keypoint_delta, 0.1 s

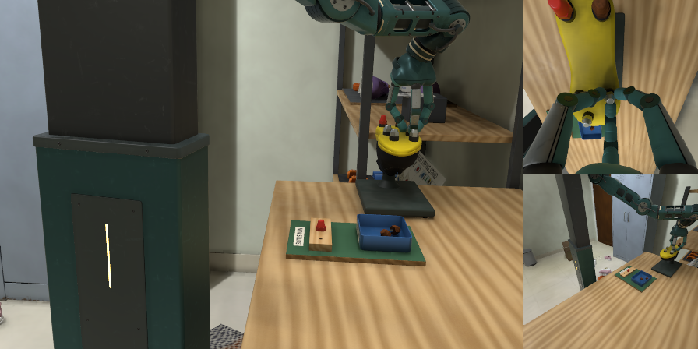R 336 201 1215, 5 100 2, 81 -3 -59, 15, tips 0 -17 153, 13 7 153, -13 8 153. Base. Camera 1207, 0 25 97, 100 -1 0

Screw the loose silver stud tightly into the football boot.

R500501499517499498479501504t500511496i492495495m509495494 B500500500
